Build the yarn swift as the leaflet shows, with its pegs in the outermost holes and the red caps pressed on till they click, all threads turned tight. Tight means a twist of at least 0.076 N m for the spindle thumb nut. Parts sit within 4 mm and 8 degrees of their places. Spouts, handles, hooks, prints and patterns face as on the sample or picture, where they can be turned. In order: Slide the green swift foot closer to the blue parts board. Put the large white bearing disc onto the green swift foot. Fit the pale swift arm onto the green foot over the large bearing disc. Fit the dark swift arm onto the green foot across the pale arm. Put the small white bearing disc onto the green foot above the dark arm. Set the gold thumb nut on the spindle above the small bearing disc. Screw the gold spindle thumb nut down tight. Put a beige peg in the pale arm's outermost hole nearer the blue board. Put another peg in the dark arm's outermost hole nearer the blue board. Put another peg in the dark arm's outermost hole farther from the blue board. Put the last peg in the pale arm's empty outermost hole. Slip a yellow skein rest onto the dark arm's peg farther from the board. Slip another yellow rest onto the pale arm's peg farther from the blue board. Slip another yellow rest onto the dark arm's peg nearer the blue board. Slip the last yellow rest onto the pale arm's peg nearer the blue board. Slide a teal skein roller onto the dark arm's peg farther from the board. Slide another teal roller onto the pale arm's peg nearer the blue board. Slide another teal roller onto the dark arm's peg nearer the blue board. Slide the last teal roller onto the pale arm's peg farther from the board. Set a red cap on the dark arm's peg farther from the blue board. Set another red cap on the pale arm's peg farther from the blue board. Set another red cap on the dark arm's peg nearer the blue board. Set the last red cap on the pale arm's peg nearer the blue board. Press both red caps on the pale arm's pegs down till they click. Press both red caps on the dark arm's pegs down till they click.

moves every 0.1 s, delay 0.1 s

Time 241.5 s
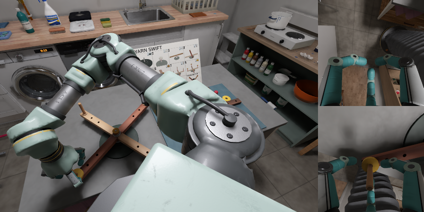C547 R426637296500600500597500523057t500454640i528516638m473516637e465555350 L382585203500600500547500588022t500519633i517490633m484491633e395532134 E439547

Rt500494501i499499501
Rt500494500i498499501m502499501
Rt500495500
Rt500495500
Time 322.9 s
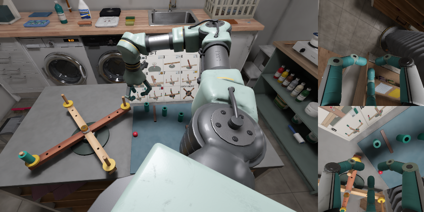C547 R474624380500600500554500416034t500475632i521513632m478512633e543552366 L381585203500600500547500588022t500519633i517490633m484491633e394532134 E439547

R518537512
R509528505
R504517501
R502508499
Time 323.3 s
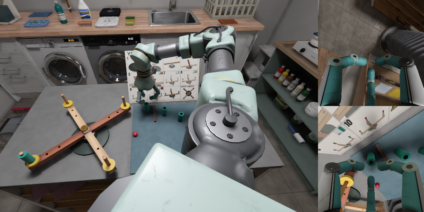C547 R482637386500600500554500416034t500475632i521513632m478512633e546555365 L381585203500600500547500588022t500519633i517490633m484491633e394532134 E439547

R501502499500500500500
R501499499
hold
hold
hold
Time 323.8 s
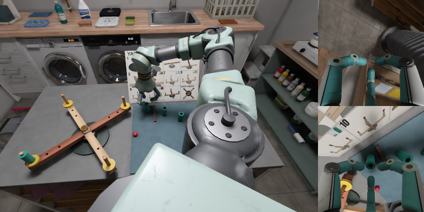C547 R483639386500600500554500416034t500475632i521513632m478512633e546556366 L381585203500600500547500588022t500519633i517490633m484491633e394532134 E439547

hold
R500498498
R499498498
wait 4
R500505498e495498502
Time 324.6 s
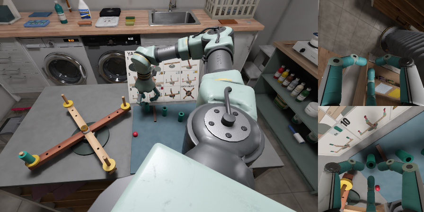C547 R482639386500600500554500416034t500475632i521513632m478512633e546556366 L381585203500600500547500588022t500519633i517490633m484491633e394532134 E439547

R500512498
R500521498
R500526499
R501524498
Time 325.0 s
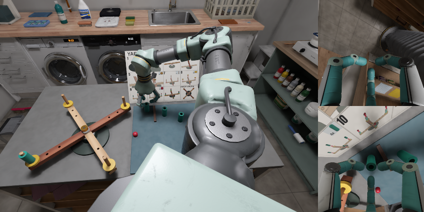C547 R482643386500600500554500416034t500475632i521513632m478512633e544556366 L381586203500600500547500588022t500519633i517490633m484491633e394532134 E439547

R501519498
R501510499
R501505499
hold
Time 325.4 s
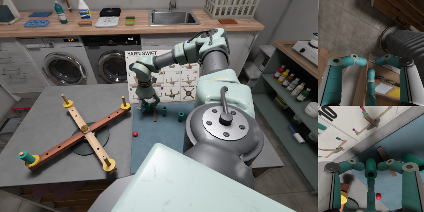C547 R482649386500600500554499416034t500475632i521513632m478512633e542558366 L381586203500600500547500588022t500519633i517490633m484491633e394532133 E439547

R500499499
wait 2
Rt500505500i496497500m504497500
hold
Ri496497500m505497500
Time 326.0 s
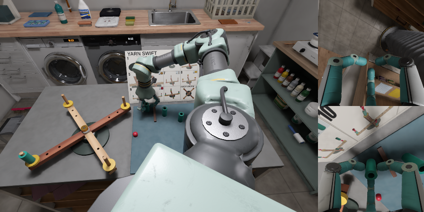C547 R482649386500600500554500416029t500478632i520511632m480511633e542558366 L381586203500600500547500588022t500519633i517490633m484491633e394532134 E439547

Rt500503500i496498500m505498500
Ri496498500m505498500
Rt500499500i499500499m501500499
Rt500500499i497498498m504498497
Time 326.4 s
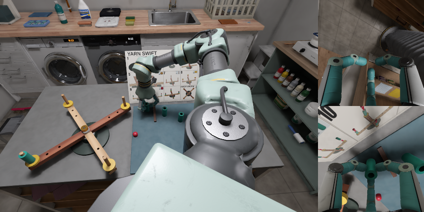C547 R482649386500600500554500416022t500480633i517510633m484509634e542558367 L381586203500600500547500588022t500519633i517490633m484491633e394532134 E439547

Rt500503497i494497495m506496495
Rt500505497i493496495m507496495
Rt500504498i493497496
R501495499i494497497
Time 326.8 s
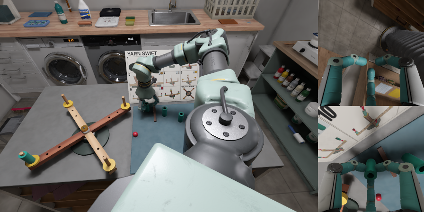C547 R482649386500600500554500416021t500480631i516509631m485508632e542558366 L381586203500600500547500588022t500519633i517490633m484491633e394532134 E439547

R501490498m506497497
R498482493
R494474483500499500500
R489468469
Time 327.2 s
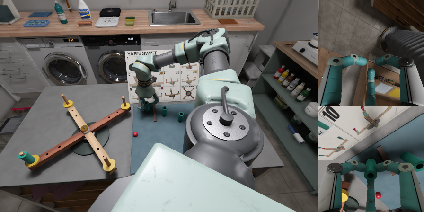C547 R482647385500600500554500416021t500480632i516509631m484508632e543557366 L381586203500600500547500588022t500519633i517490633m484491633e394532133 E439547

R484465454
R480465444
R478465438500499500500
R477467436e481491505
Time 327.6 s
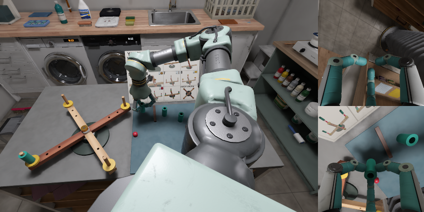C547 R477637373500600500554500416021t500480632i516509631m484508632e544555366 L381586203500600500547500588022t500519633i517490633m484491633e394532134 E439547

R477467435e475490506
R477467435500499500500e468488505
R478468435
R478468435
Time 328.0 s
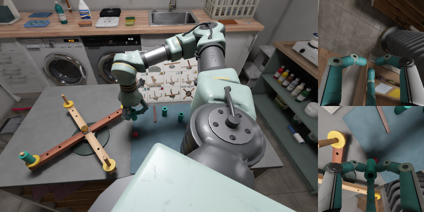C547 R470628353500600500555500416021t500480632i516509631m484508632e538553367 L381586203500600500547500588022t500519633i517490633m484491633e394532134 E439547

R478468435499499500500
R478467435
R478467435499499500500
R478468436e434483495
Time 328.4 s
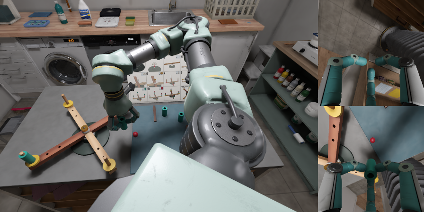C547 R463618334500600500556500417021t500480632i516509631m484508632e525549369 L381586203500600500547500588022t500519633i517490633m484491633e394532134 E439547

R478469437500499500500e432481492
R479472440
R481477446500499500500
R486486457
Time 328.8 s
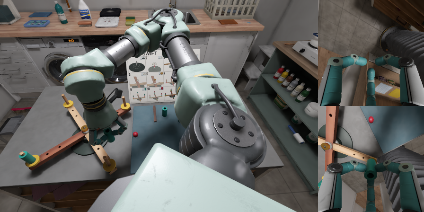C547 R455608314500600500557500418021t500480632i516509631m484508632e501543366 L382586203500600500547500588022t500519633i517490633m484491633e394532134 E439547

R491494470
R495501482
hold
hold
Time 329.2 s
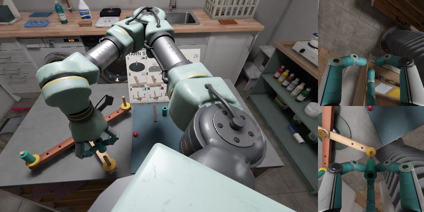C547 R453607306500600500557500418021t500480632i516509631m484508632e493542364 L382586203500600500547500588022t500519633i517490633m484491633e394532134 E439547

hold
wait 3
R502499500
R503500501
hold
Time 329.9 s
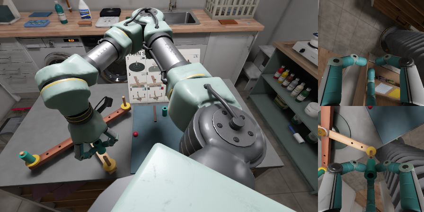C547 R453608306500600500557500418021t500480632i516509631m484508632e492543364 L382586203500600500547500588022t500519633i517490633m484491633e394532134 E439547

hold
hold
R501499500
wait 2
R501505499t500504498i495496498m505496497
R501512499
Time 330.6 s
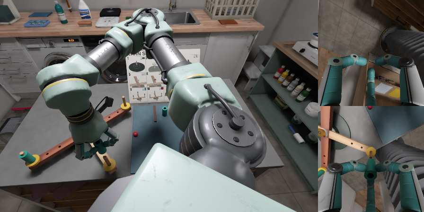C547 R453608306500600500557500418021t500480632i516509631m484508632e492543364 L382586203500600500547500588022t500519633i517490633m484491633e394532134 E439547

R500521497
R500526497
R500526497
R500521498501500501500
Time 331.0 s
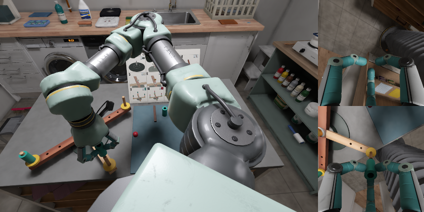C547 R452613305500600500557500418021t500480632i516508632m484508632e491546364 L382586203500600500547500588022t500519633i517490633m484491633e394532134 E439547

R501516499
R501512499
hold
R501504500
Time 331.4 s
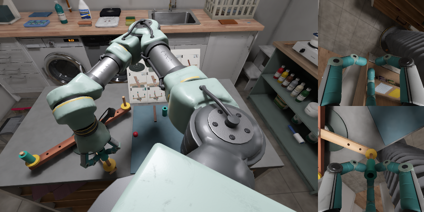C547 R452619305500600501557501418021t500480632i516508632m484508632e489551363 L382586203500600500547500588022t500519633i517490633m484491633e394532134 E439547

R501501500
hold
hold
hold
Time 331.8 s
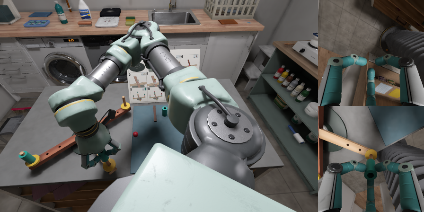C547 R452620305499600501557501418021t500480632i516508632m484508632e489551363 L382586203500600500547500588022t500519633i517490633m484491633e394532134 E439547

R501505500
R501513500
R501526500
R502535500t500504497i494497496
R502535500
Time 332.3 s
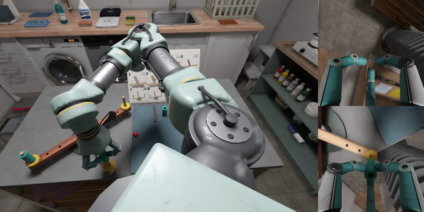C547 R452625305499600501557501418021t500480632i516508632m484508632e489555363 L382586203500600500547500588022t500519633i517490633m484491633e394532134 E439547

R502529500
hold
R501508500
hold
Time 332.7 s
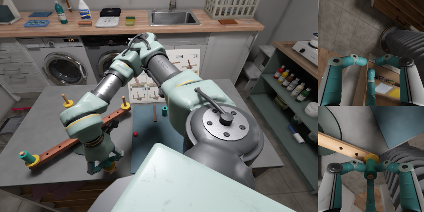C547 R452633305500600501557501418021t500480631i516508632m484508632e489560363 L382586203500600500547500588022t500519633i517490633m484491633e394532134 E439547

hold
hold
Rt500503499i496497498m504498498
Rt500501499i499499499m502499499
Rt500499500i501500500m499500500
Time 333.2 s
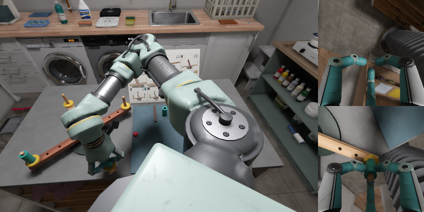C547 R452634305499600501557501418021t500480631i516508632m484508632e489560363 L382586203500600500547500588022t500519633i517490633m484491633e394532134 E439547

Rt500498500i502501500m498501500
Rt500497500i502502500m497502500
Rt500496500i503502500m497502500
Rt500498500i503502500m496502500
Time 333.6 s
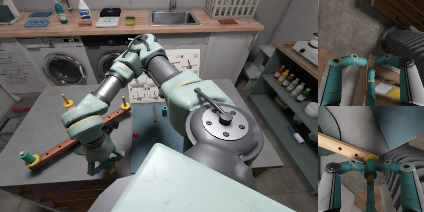C547 R452634305499600501557501418027t500477631i518510632m481509632e489560363 L382586203500600500547500588022t500519633i517490633m484491633e394532134 E439547

Ri503502500m497502500
Rt500500501m498502500
Rt500499501
hold
Rm500501500
R501498500
